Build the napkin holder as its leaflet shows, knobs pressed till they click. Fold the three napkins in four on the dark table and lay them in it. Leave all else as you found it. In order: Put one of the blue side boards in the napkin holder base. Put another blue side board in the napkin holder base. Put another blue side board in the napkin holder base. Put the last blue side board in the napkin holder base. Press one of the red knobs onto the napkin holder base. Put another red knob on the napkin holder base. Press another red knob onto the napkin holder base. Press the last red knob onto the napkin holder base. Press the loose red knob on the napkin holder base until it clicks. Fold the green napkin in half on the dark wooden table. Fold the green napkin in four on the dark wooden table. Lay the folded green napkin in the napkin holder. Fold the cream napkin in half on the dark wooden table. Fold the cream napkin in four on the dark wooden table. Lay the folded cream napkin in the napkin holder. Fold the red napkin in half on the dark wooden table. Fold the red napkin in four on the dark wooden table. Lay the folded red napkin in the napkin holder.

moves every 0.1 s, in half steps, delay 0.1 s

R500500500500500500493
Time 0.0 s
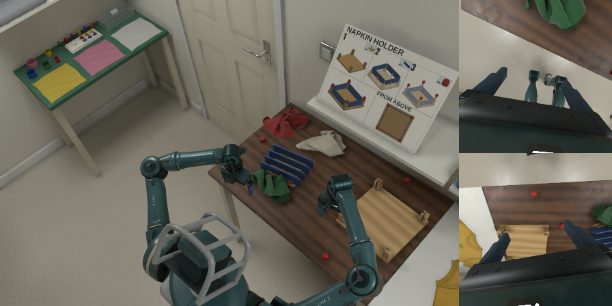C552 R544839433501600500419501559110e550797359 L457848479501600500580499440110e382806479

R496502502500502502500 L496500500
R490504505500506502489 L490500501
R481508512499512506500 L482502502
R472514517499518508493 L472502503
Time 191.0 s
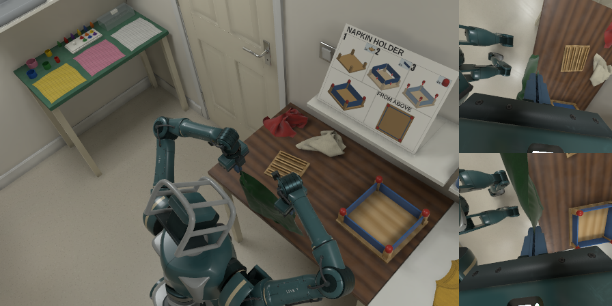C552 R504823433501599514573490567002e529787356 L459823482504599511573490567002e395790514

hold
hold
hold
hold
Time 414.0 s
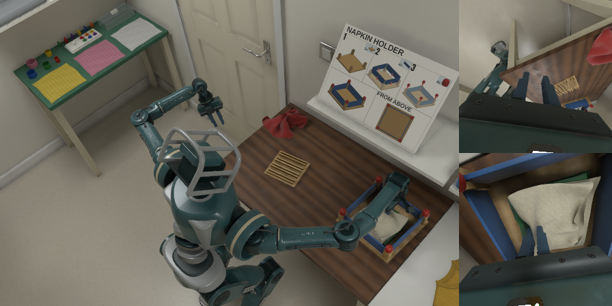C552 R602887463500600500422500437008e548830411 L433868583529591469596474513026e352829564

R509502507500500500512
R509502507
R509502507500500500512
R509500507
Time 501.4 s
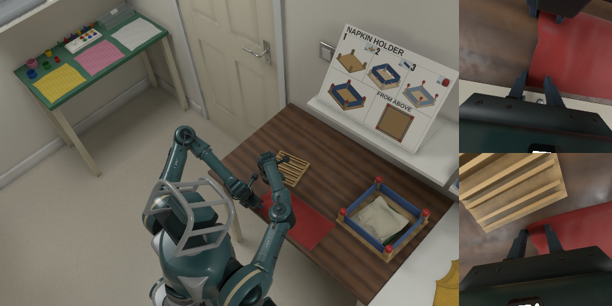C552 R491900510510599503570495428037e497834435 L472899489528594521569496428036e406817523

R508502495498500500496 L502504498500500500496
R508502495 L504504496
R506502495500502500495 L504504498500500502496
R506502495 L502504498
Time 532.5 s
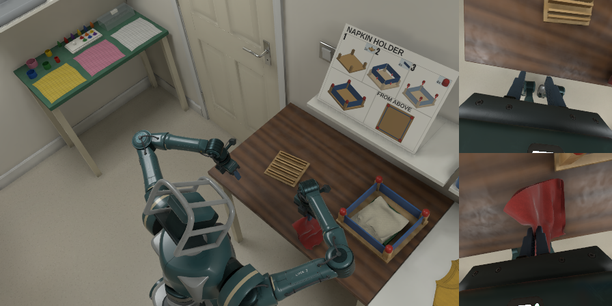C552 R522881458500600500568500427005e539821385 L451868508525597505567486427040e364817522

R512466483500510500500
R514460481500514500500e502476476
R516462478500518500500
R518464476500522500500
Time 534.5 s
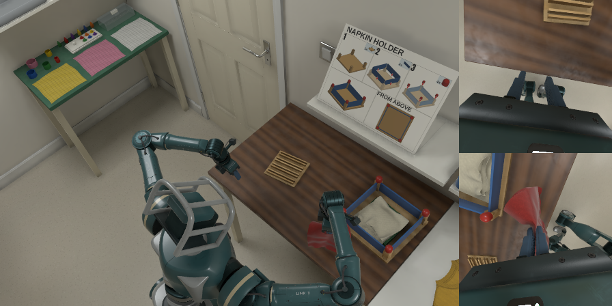C552 R538860431500600500470500405005e539812356 L451868508525597505567486427040e364817522

R519498468500534500500
R519500468498534500500
R519500468498536500500
R519500468500536500500
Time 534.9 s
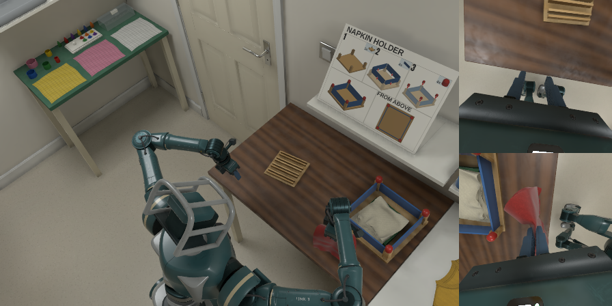C552 R542860424500600500446500416005e538813349 L451868508525597505567486427040e364817522

R517500470500532500500
R516500474500526500500
R512498481500522500500
R509498487500516500500
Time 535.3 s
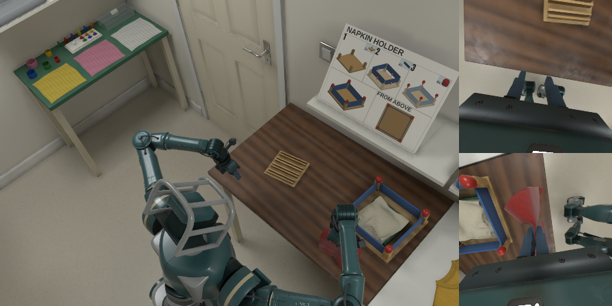C552 R546860418500600500426500432005e537814344 L451868508525597505567486427040e364817522

R505500491500510500500
hold
hold
hold
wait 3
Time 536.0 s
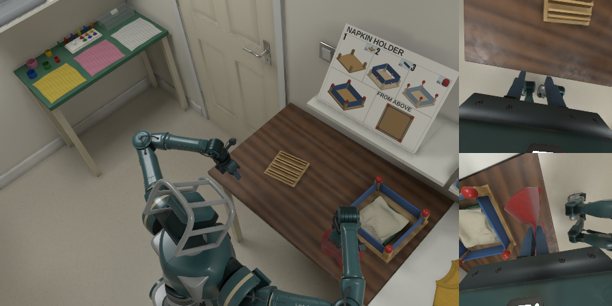C552 R547860416500600500422500437005e537815342 L451868508525597505567486427040e364817522

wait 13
B503500500
B513500500
R502500500 B528500500
B542500500
B552499500
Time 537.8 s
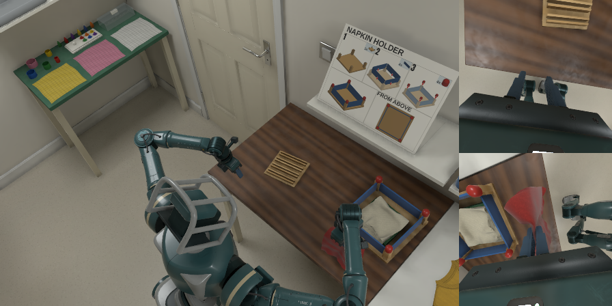C552 R551859419500600500422501437005e541815345 L455867511525597505567486427040e368817525

B556499500
B554499500
B546500500
B533500500
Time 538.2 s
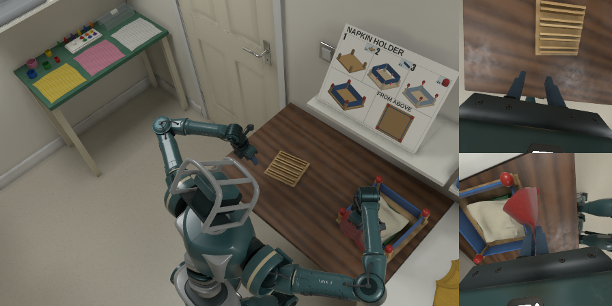C552 R569860435500600500422500437005e558815361 L472868527525597505567486427040e385817541

B517500500
hold
hold
hold
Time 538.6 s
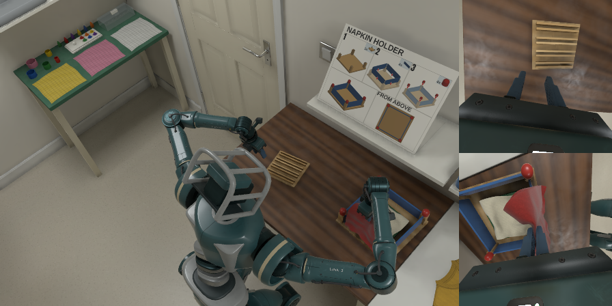C552 R576860442500600500422500437005e565815367 L480868533524597504567486427040e392817547

hold
hold
hold
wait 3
R502502502
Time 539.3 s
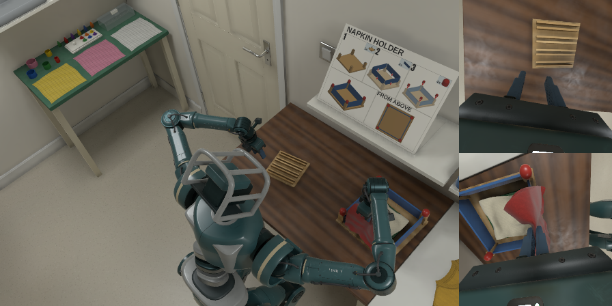C552 R575859441500600500422500437005e564815367 L479868533525597505567486427040e392817547

R504504504
R509508507
R513512511
R518516514
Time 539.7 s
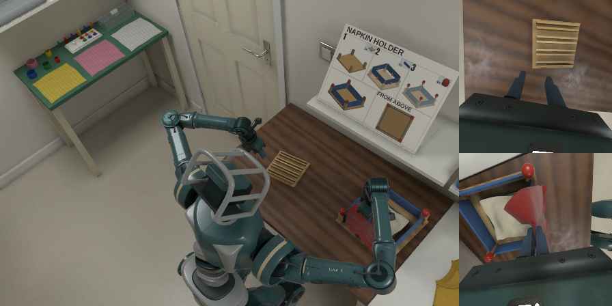C552 R577861442500600500422500437005e565815367 L479868533525597505567486427040e392817547

R522518516
R524520518
R522522520
R522524520
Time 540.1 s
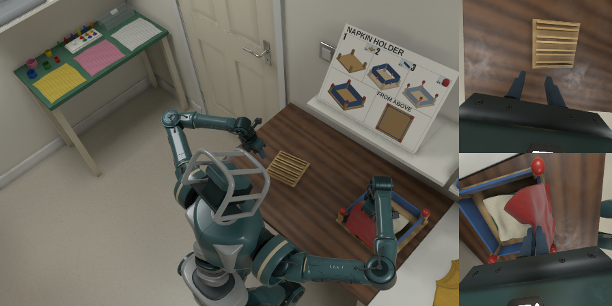C552 R581865446500600500422500437005e566816371 L479868533525597505567486427040e392817547

R524522518
R522522518
R522524518
R522524516
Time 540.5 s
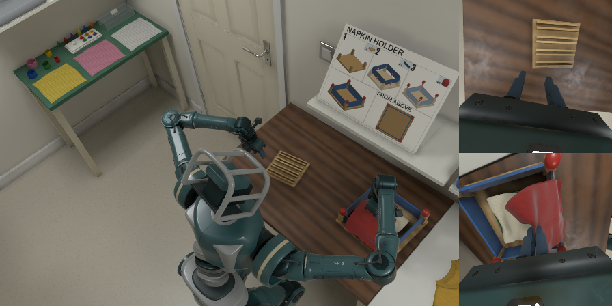C552 R585869449500600500422500437005e567817376 L479868533525597505567486427040e392817547

R522524516
R520522516
R520522516
R520518516
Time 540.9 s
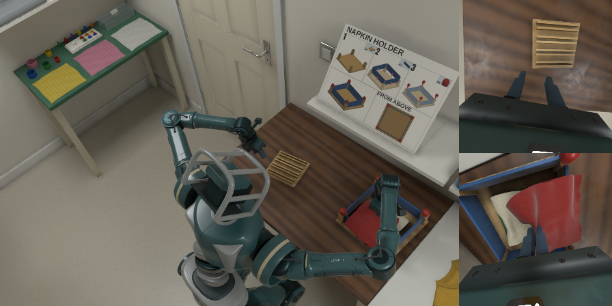C552 R590875453500600500422500437005e568819380 L479868533525597505567486427040e392817547

R519518514
R518516514
R518516514
R518516514
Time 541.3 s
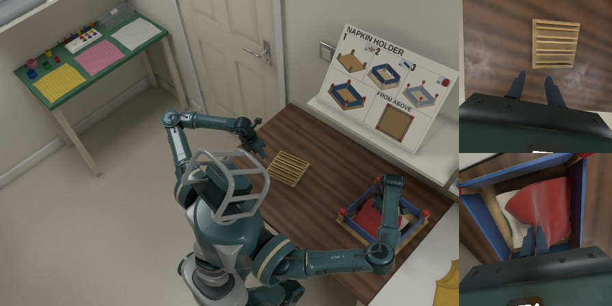C552 R594878457500600500422500437005e569820385 L479868533525597505567486427040e392817547

R518514514
R518512514
R515512513
R515510513
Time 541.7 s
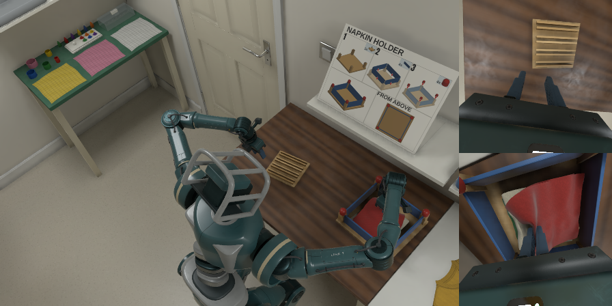C552 R598881460500600500422500437005e569822389 L479868533525597505567486427040e392817547

R515508511
R511508511
R509506507
R507504505
